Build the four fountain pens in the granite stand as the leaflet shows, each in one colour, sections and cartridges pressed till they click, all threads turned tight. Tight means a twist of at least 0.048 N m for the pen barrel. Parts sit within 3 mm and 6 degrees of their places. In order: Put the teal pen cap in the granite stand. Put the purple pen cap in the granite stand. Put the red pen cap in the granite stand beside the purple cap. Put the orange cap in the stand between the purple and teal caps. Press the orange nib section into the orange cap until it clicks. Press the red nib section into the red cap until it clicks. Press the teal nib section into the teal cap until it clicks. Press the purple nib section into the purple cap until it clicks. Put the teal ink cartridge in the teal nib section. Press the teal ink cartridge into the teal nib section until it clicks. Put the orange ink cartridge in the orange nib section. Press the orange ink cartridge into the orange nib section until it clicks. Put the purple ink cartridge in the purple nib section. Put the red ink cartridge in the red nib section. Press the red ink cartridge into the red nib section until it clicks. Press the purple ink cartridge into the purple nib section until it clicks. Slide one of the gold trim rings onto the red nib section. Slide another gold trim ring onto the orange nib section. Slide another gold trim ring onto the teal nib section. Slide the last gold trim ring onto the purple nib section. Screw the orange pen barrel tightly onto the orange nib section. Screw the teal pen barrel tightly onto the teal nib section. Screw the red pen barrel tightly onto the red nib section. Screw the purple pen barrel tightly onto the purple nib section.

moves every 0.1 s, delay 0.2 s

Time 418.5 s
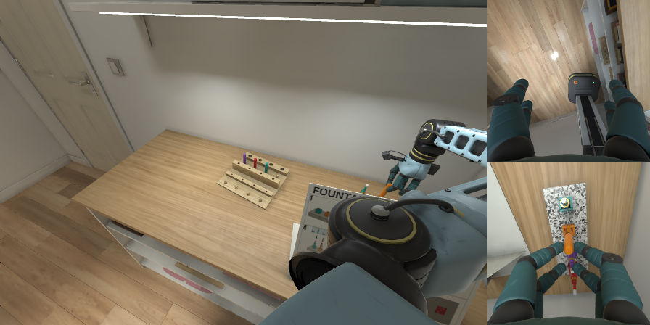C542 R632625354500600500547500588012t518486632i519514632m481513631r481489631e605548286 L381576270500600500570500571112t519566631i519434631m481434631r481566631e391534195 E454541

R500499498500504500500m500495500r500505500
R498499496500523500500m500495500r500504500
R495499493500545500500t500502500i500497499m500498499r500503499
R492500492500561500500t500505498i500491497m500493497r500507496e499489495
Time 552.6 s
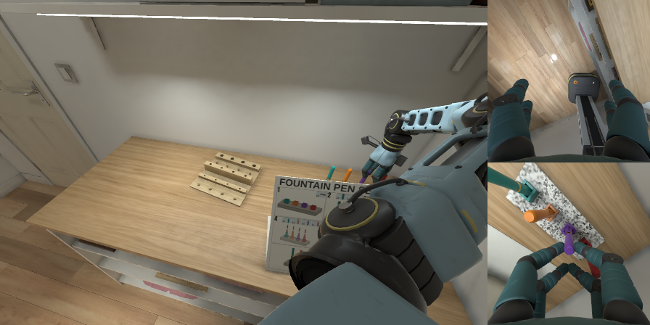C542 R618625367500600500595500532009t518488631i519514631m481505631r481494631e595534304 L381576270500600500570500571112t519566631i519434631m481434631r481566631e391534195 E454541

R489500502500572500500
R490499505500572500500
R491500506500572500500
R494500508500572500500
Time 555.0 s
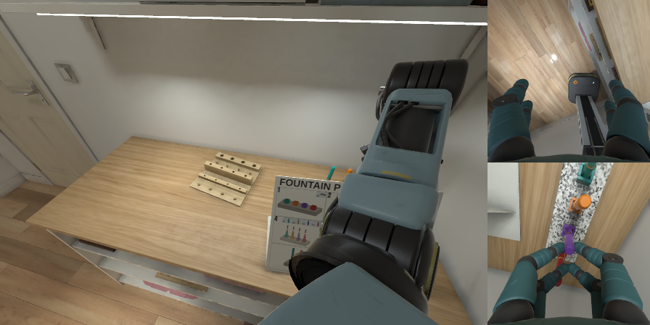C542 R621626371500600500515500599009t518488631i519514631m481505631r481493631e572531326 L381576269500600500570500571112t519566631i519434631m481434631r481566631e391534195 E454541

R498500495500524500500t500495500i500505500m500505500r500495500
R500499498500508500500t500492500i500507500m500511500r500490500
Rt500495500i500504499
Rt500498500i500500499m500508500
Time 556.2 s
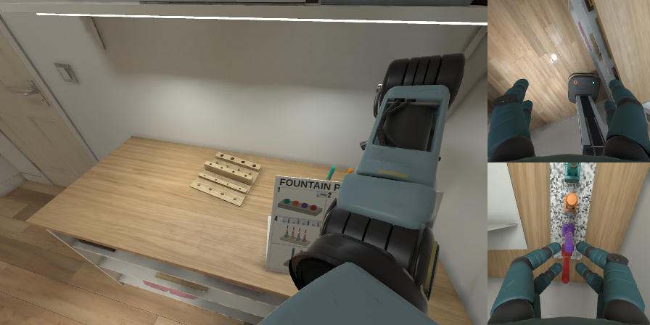C542 R621623372499600500495500600021t518481631i519518631m481518631r481482631e574531325 L381576269500600500570500571112t519566631i519434631m481434631r481566631e391534194 E454541

R493497508500431500500
R492499506500431500500
R491499504501432500500
R490499502501432500500e504497495
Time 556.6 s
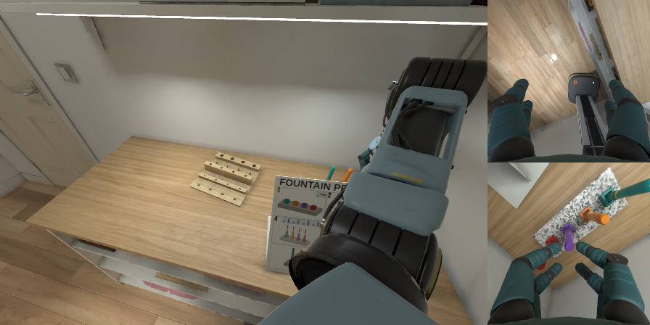C542 R619622375499600500423500564021t518481631i519518631m481518631r481482631e577531322 L381576269500600500570500571112t519566631i519434631m481434631r481566631e391534195 E454541

R489499500501432500500
R489499497500431499500
R489499495500431500500
R490499493500432500500
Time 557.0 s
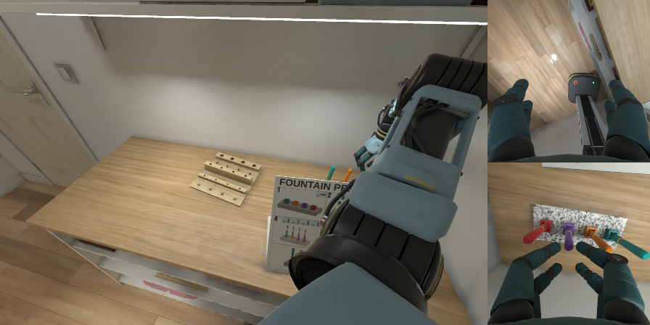C542 R616622376500600500401499488021t518481631i519518631m481518631r481482631e579530320 L381576269500600500570500571112t519566631i519434631m481434631r481566631e391534194 E454541

R492499491500432500500
R494499490500432500500
R496499488500431500500
R497499488500432500500
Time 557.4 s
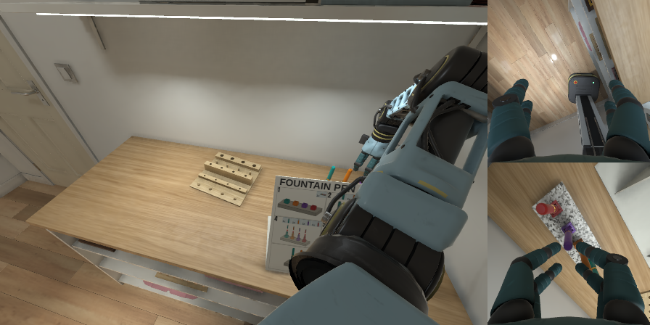C542 R612622374500600500442500419021t518481631i519518631m481518631r481482631e582527315 L381576269500600500570500571112t519566631i519434631m481434631r481566631e391534194 E454541

R499499487500432500500
R502499488500432500500
R505499489500431500500
R507500490500431500500
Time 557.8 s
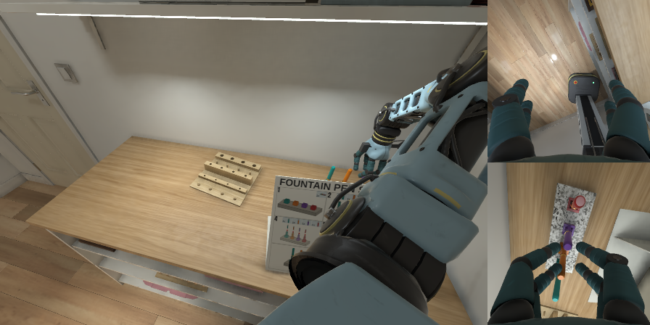C542 R611622371500600500520500402021t518481631i519518631m481518631r481482631e587527310 L381576269500600500570500571112t519566631i519434631m481434631r481566631e391534195 E454541

R508501491500432500500
R509503493500432500500
R510504495500432500500
R510505497500431500500
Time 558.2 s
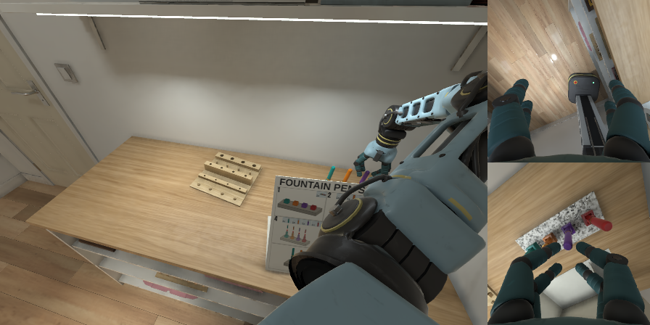C542 R614622368501600500585500448021t518481631i519518631m481518631r481482631e592529305 L381576270500600500570500571112t519566631i519434631m481434631r481566631e391534195 E454541

R510505499500435500500
R507504499500454500500
R504502499500476500500
hold
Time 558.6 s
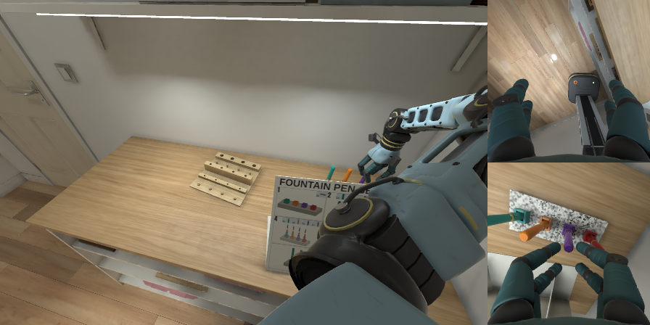C542 R617624367500600500597500525021t518481631i519518631m481518631r481482631e595534303 L381576270500600500570500571112t519566631i519434631m481434631r481566631e391534195 E454541

hold
hold
R500500499t501505500i500495500m500495500r500505500
hold
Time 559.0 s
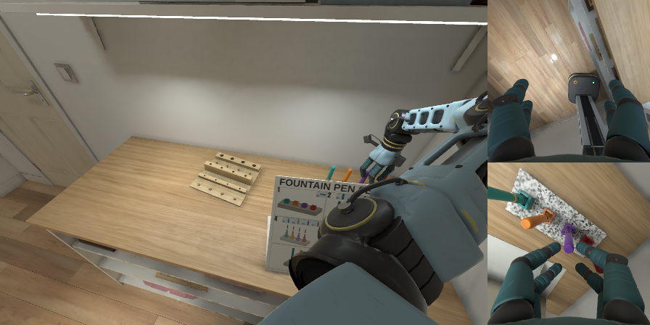C542 R618625367500600500593500537021t518481631i519518631m481518631r481482631e595534303 L381576270500600500570500571112t519566631i519434631m481434631r481566631e391534195 E454541

R500501499t500505500i500495500m500495500r500505500
R500500499t500505500i500495500m500495500r500505500
Rt499500500i500499500m500495500r500505500
Rm500495500r500505500
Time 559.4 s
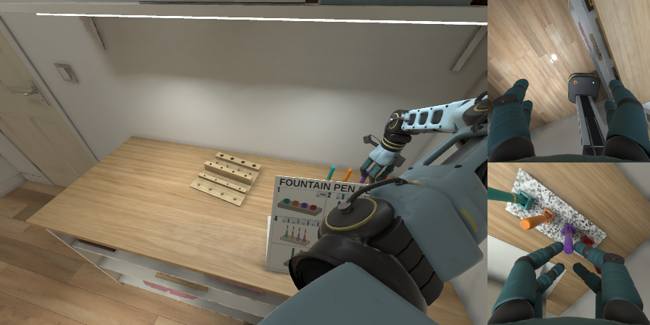C542 R618625368500600500593500537012t519486631i519514631m481513631r481487631e595535303 L381576270500600500570500571112t519566631i519434631m481434631r481566631e391534195 E454541

Rt500499500m500495500r500505500
Rm500495500r500505500
Rm500495500r500505500
R500499499500504500500t500504498i500495498m500496498r500503498
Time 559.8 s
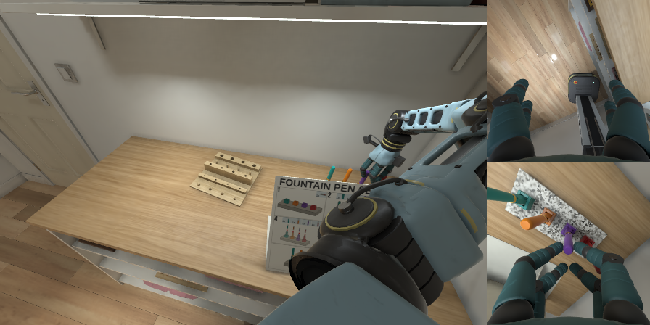C542 R618625368500600500593500537013t518485631i519514631m481508631r481492631e595535303 L381576270500600500570500571112t519566631i519434631m481434631r481566631e391534195 E454541

R496499498500525500500t500507497i500490496m500492495r500508495
R492500497500548500500t500509497i500487495m500490494r500510494
R489500498500565500500
R488499500500571500500t500507498
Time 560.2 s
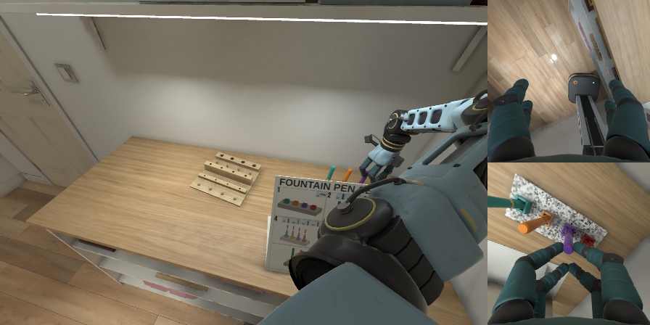C542 R617625367500600500599500513010t518487630i519513631m481506630r481494630e594533304 L381576270500600500570500571112t519566631i519434631m481434631r481566631e391534195 E454541

R489499503500573500500
R491499505500574500500
R493500507500574500500
R494500508500574500500
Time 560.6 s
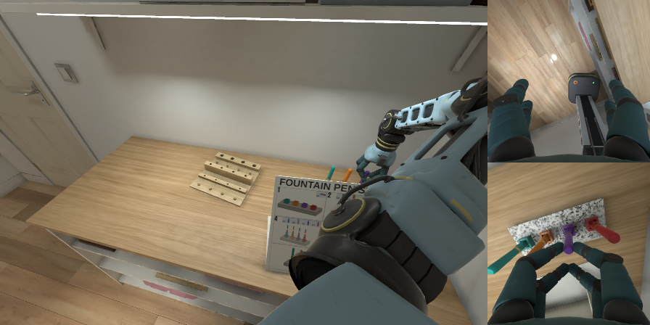C542 R613625369500600500574500433009t518487631i519513631m481506630r481494630e590530308 L381576270500600500570500571112t519566631i519434631m481434631r481566631e391534195 E454541

R496499509500574500500
R499499510500574500500
R502499510500574500500
R505500510500574500500
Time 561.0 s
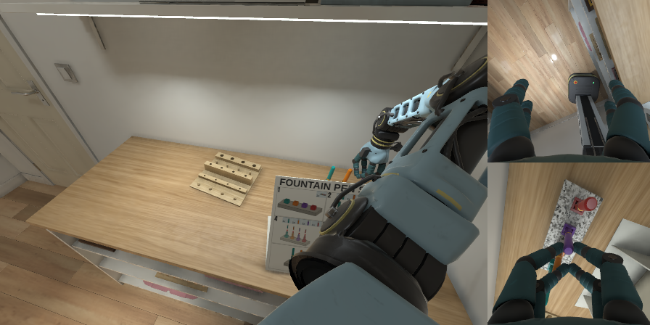C542 R611625372500600499495499400009t518487631i519513631m481506630r481494630e586529313 L381576270500600500570500571112t519566631i519434631m481434631r481566631e391534195 E454541

R506500508500574500500
R508499507500574499500
R510499504500573499500
R511499502501573500500
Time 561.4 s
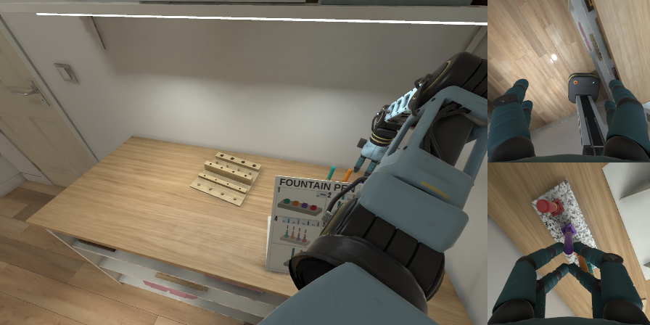C542 R614626376500600499413499451009t518487631i519513631m481506630r481494630e582531319 L381576269500600500570500571112t519566631i519434631m481434631r481566631e391534195 E454541

R512499500501573500500
R512499497501574500500
R511499495500574500500
R510499492500574500500
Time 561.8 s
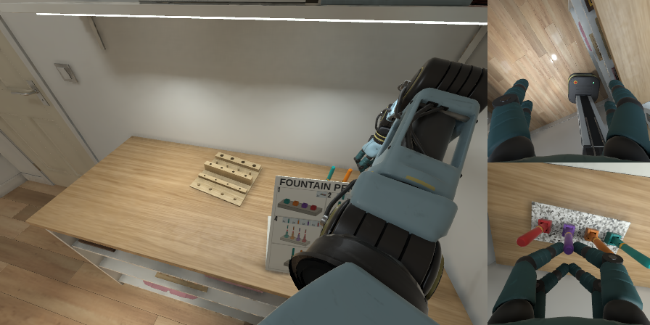C542 R618626376500600500407500536009t518487631i519512631m481506630r481494630e579532322 L381576269500600500570500571112t519566631i519434631m481434631r481566631e391534194 E454541

R508500490500574500500
R506500489500574500500
R504499488500573500500
R502499487500573500500t500505498i500492497m500493497r500507497
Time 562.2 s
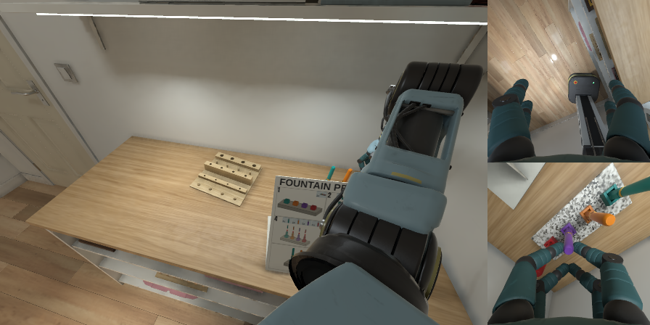C542 R620626373500600500469500595009t518487631i519512631m481506630r481494630e576532324 L381576269500600500570500571112t519566631i519434631m481434631r481566631e391534194 E454541

R499499487500573500500t500502499i500497499m500498499r500502499
R497500488500570500500t500499500i500501500m500501500r500499500
R497499491500549500500t500497500i500503500m500503500r500497500
R498500495500526500500t500495500i500505500m500505500r500495500
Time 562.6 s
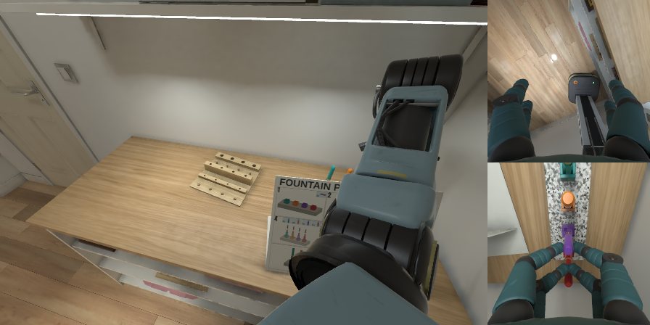C542 R620626370500600500543500590011t518486631i519513631m481507630r481493630e571531327 L381576269500600500570500571112t519566631i519434631m481434631r481566631e391534195 E454541

Rt500493500i500507500m500510500r500491500
Rt500497500i500504500r500491500
Ri500501500m500508501r500493501
R501498499500496500500
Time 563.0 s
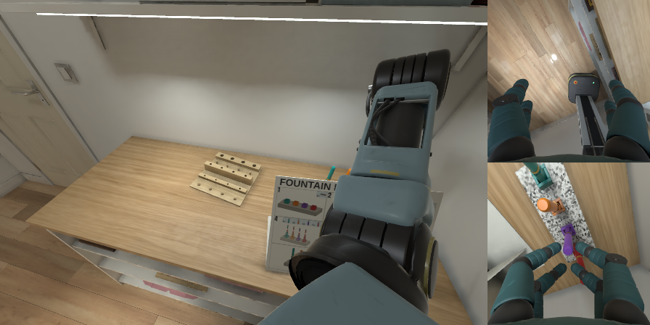C542 R620626369500600500563500578023t518480631i519519631m481515631r481485630e569530327 L381576269500600500570500571112t519566631i519434631m481434631r481566631e391534194 E454541

R502496502500476500500
R503493505500453500500m500501500
R503492508500436500500r500499500
R502492509500430500500
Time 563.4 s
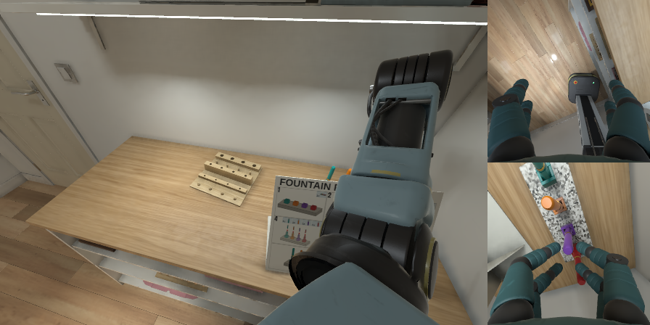C542 R620625370500600500542500591021t518481631i519518631m481518631r481482631e571530326 L381576269500600500570500571112t519566631i519434631m481434631r481566631e391534194 E454541

R499493510500429500500
R497493510500429500500
R494495509500429500500
R493497507501429500500
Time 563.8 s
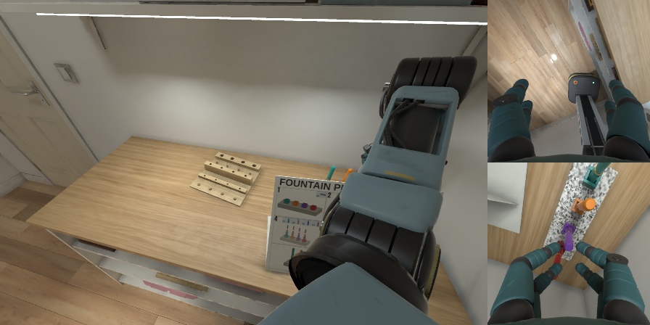C542 R620623373500600500460500592021t518481631i519518631m481518631r481482631e575531324 L381576269500600500570500571112t519566631i519434631m481434631r481566631e391534194 E454541

R491499505501428500500
R490499503500428500500
R489499501500428500500
R488499499500429500500
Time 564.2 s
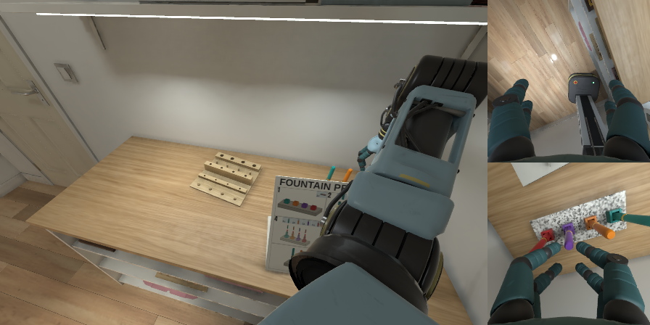C542 R618622376500600500404500530021t518481631i519518631m481518631r481482631e578530321 L381576269500600500570500571112t519566631i519434631m481434631r481566631e391534194 E454541

R489498497500429500500
R489498494500429500500
R491499491500429500500
R493500489500429500500
